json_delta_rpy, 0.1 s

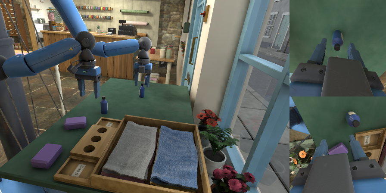R 368 -38 885, 0 0 -100, 100 -1 0, 58. L 556 233 861, 0 0 -100, -100 0 0, 57. Base. Camera 706 -673 1189, -13 91 -40, 98 17 6

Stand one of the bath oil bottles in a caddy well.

{"right": {"position": {"x": 8.9, "y": 6.5, "z": -0.3}}, "left": {"position": {"x": 0.4, "y": 0.0, "z": -6.7}}}
